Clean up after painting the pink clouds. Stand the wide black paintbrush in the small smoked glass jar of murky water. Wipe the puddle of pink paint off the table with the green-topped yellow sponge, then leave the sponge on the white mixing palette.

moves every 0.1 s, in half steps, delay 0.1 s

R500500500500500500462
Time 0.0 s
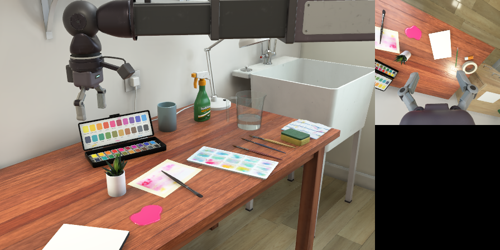C521 R446568448500600500469500405070e472519448

R506500512498502499500
R517500531498506496500
R532500556497512493500
R546498578497516491500
R554498591495518489500
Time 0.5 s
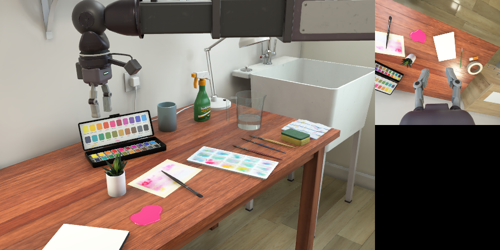C521 R451567457503600498463500407032e474519455

R553498595494520488500
R552498593495520487500
R552498593495520487500
R552496593495520489500
R552496593495522489500
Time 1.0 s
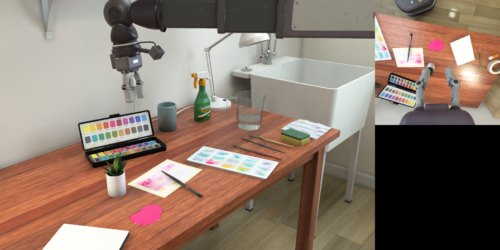C521 R466567482513599491446499416032e484519478

R552496593494522488500
R551496591492522490500
R551494591492522490500
R552494593492522490500
R548494585494520491500
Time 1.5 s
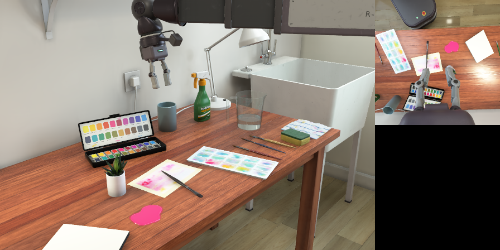C521 R482566506519596480430499429032e494519504

R540494569494516491500
R528496551495512494500
R518498534498508496500
R511498520
hold
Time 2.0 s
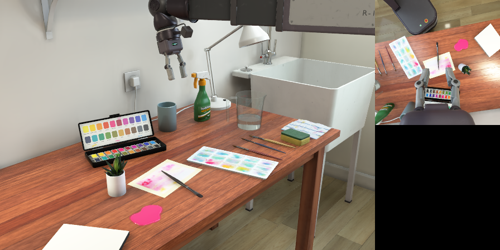C521 R490565521521594473422500438032e502519521

hold
R500500500500500500500
R500502500
R500508500
R498516499e500516500
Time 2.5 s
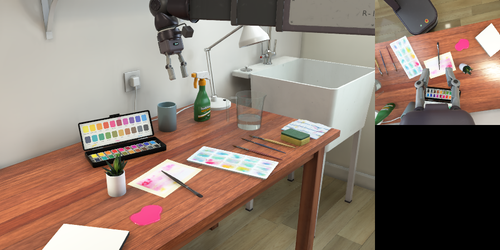C521 R491565522521594473422500438032e502519522

R500524500e500524500
R500534500e500534500
R500542500e500540500
R500548500e501544498
R500554500e502544497
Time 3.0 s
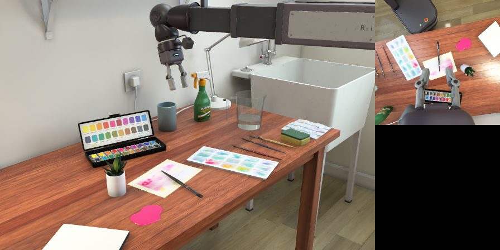C521 R491573521521594473422500438032e502526522

R500558500e503544495
R500558500e502544497
R500554500e500544500
R500556500e500544500
R500556500e500544500
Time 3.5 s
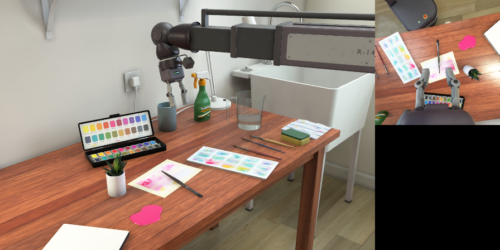C521 R491586521521594474422500438032e503539522

R500556500e500544500
R500554500e500544500
R500556500e500544500
R500556500e500544500
R500556500e500544500
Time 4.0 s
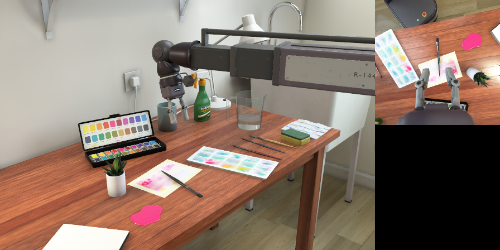C521 R491599521520594474422500438032e503551522

R500556500e500544500
R500556500e500544500
R500556500e500544500
R499554502e500544500
R499558502e500544500
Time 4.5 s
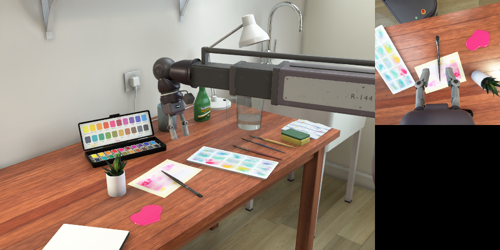C521 R491611521520594474422500438032e503564522

R500556500e501544498
R501556498e501544498
R500556500e501544498
R500554500e500544500
R500554500e500544500
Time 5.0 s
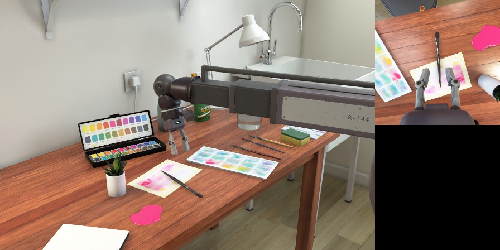C521 R491624521520594474422500438032e503576522

R500556500e500544500
R499556502e500544500
R500552500e500544500
R500546500e498544503
R500536500e498538503
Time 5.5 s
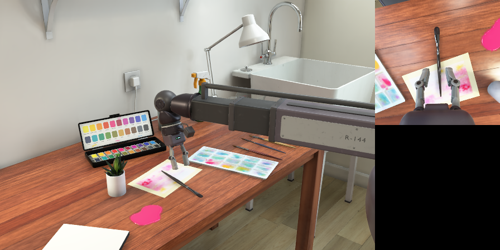C521 R491636521521594474422500438032e503589522

R500522500e499524502
R500510500e500510500
hold
hold
hold
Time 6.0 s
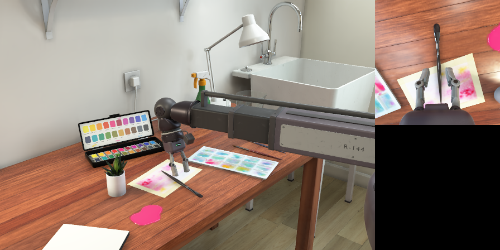C521 R491641521521594473422500438032e502595522

R500504500
R500514500e500514500
R500528500e500528500
R500536500e500536500
R500530500e500530500
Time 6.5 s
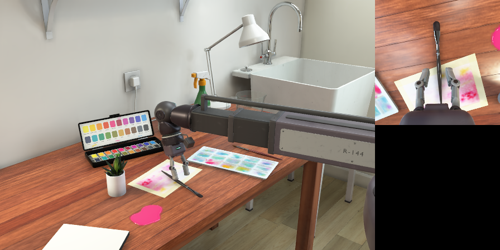C521 R491645521521594473422500438032e502598522

hold
hold
R500498500500500500477
hold
hold
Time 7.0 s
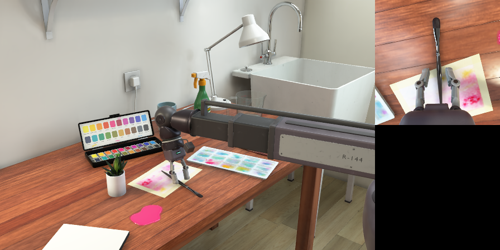C521 R491647521521594473422500438031e502601522

hold
hold
hold
hold
hold
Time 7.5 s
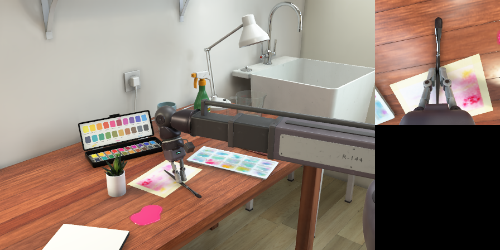C521 R491647521521594473422500438008e502601522

hold
R500492500e500494500
R500482500e500482500
R500468500e500470500
R500458500e499460502
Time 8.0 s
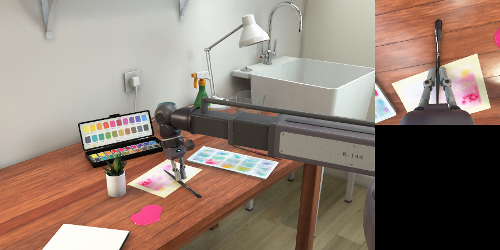C521 R491645521521594473422500438008e502600522

R500448500e498456503
R500440500e495456504
R500444500e496456502
R500444500e499456502
R500446500e500456500
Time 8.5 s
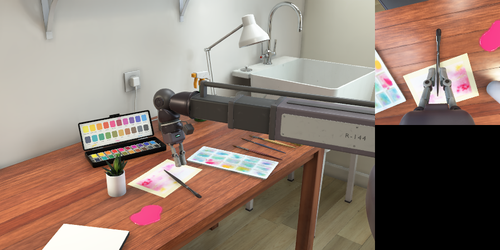C521 R491632521522593472422500438008e502588523

R500444500e499456502
R500444500e499456502
R500444500e499456502
R500444500e499456502
R500444500e499456502
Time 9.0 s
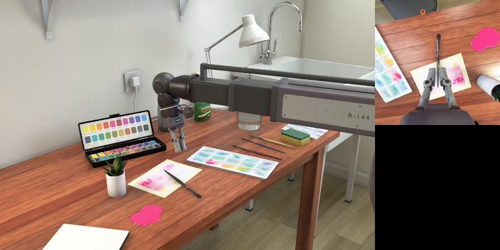C521 R491620521522593472422500438008e502575523

R500446500e500456500
R500444500e500456500
R500446500e498456499
R498452499e501456498
R500462500e502460497
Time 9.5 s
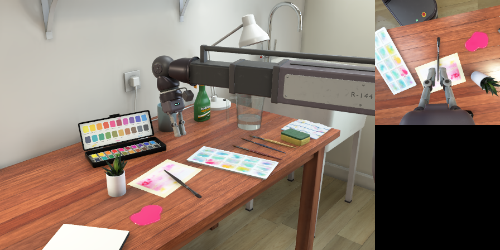C521 R491607521522594472422500438008e502563523

R500476500e501476498
hold
hold
hold
hold
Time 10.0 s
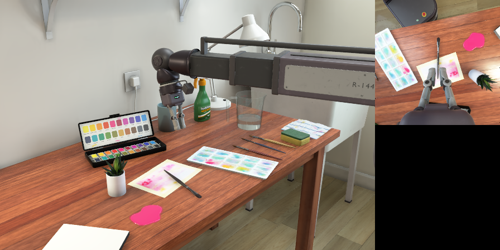C521 R491603521521594473422500438008e502557522

R498500503500504500524
R495500507500508500500
R495500507500510500500
R497500505500508500500
hold
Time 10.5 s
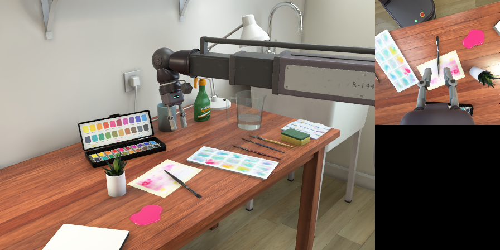C521 R490603523520594472418500442030e502557523

hold
hold
R498504499
R498512499e498512499
R500526500e500526500
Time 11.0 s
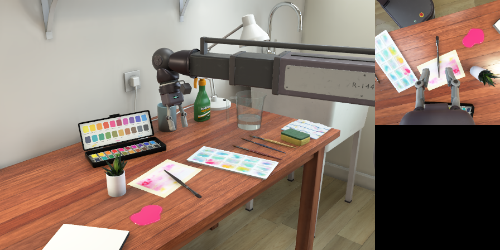C521 R490604523520594472418500443032e502557524

R500538500e500538500
R500550500e501544498
R500558500e503544495
R500558500e502544497
R500558500e501544498
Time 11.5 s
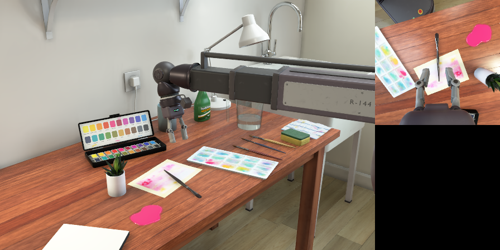C521 R490615523519594473418500443032e502567523

R500556500e500544500
R500556500e500544500
R500556500e500544500
R500556500e501544498
R500556500e500544500
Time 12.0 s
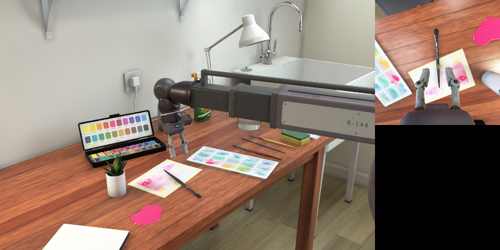C521 R490627523519594473418500443032e502580523

R500554500e500544500
R500554500e500544500
R500550500e499544502
R500540500e498542503
R499524502e498524503
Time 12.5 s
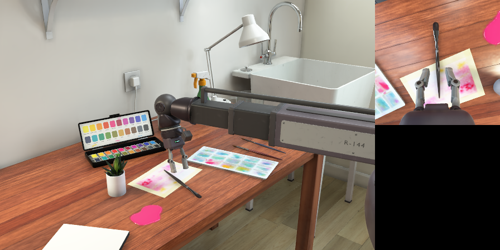C521 R490639523519594472418500443032e502592523

hold
R500498500
hold
hold
hold
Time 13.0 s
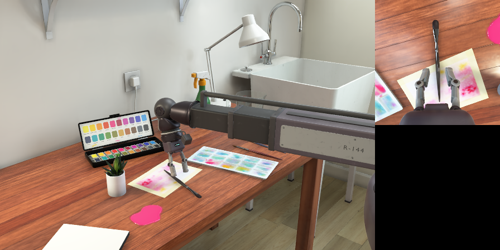C521 R490641523520594472418500443032e502595524

R500508500e501508498
R500524500e501524498
R500536500e500536500
R500536500e500536500
R500524500e500524500
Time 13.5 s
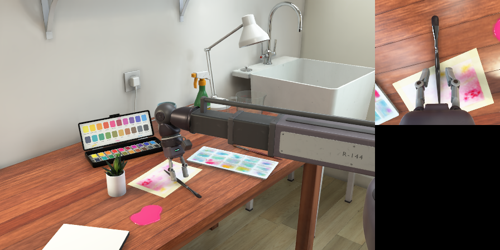C521 R490647523520594472418500443032e502600524

hold
hold
hold
hold
R500500500500500500477
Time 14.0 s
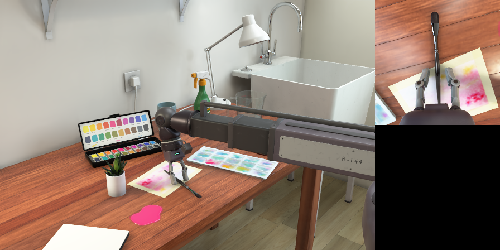C521 R490649523520594472418500443032e502603524

hold
hold
hold
hold
R500500500500500500497
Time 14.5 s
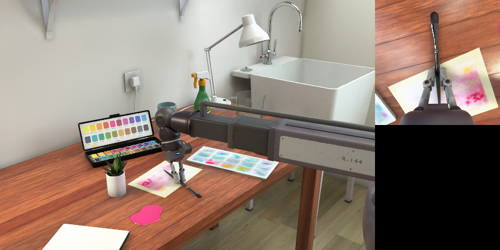C521 R490649523520594472418500443009e502603524

hold
hold
hold
hold
R500498500
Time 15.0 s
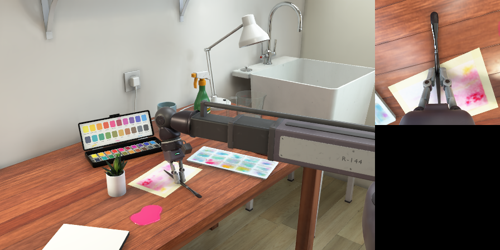C521 R490649523520594472418500443008e502603524

R500490500e500490500
R500478500e500478500
R500464500e500466500
R500452500e499458502
R500444500e498454503
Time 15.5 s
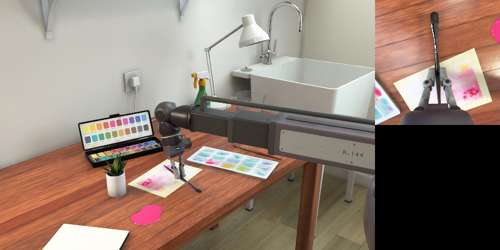C521 R490643523520594472418500443008e502599524

R500442500e498456503
R500442500e498456503
R500444500e500456500
R500444500e500456500
R500444500e500456500
